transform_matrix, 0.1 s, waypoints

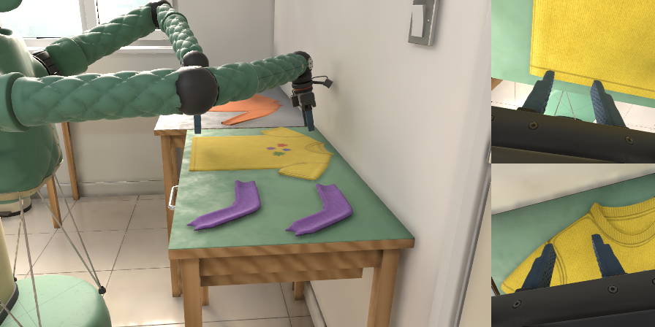R 993 135 836, 21 0 -98, 1 -100 0, 50. L 614 132 835, 0 0 -100, 1 -100 0, 50. Base. Camera 670 -1247 1220, 7 93 -35, 100 -8 0
right matrix: 0.978 0.005 0.209 0.993 0.006 -1.000 0.000 0.135 0.209 0.001 -0.978 0.836; gripper: 0.050
left matrix: 1.000 0.006 0.001 0.614 0.006 -1.000 -0.002 0.132 0.001 0.002 -1.000 0.835; gripper: 0.050
base: 0.000 0.000 0.000

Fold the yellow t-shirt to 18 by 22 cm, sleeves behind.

right matrix: 0.979 0.006 0.203 0.993 0.006 -1.000 -0.002 0.133 0.203 0.003 -0.979 0.826
left matrix: 1.000 0.004 0.001 0.613 0.004 -1.000 -0.003 0.131 0.001 0.003 -1.000 0.825
